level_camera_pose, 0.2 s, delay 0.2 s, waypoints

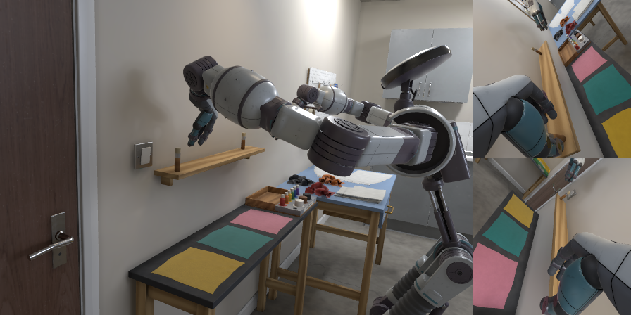R 229 222 1773, -26 94 23, -70 -2 -71, 42, tips 21 27 153, 30 89 155, 6 89 154. L -125 180 1191, -35 93 11, -30 0 -95, 38, tips 21 -28 154, 30 -87 155, 6 -87 155. Base. Camera 1437, 1 19 98, 100 -6 0
R557555693474594523430498429042t500500500i500500500m500500500 L469545548465593511470500405038t500500500i500500500m500500500 B500500500

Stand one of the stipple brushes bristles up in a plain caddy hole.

R544546691469593518448499415042m500499500 Lt500501500m500501500 B499500500
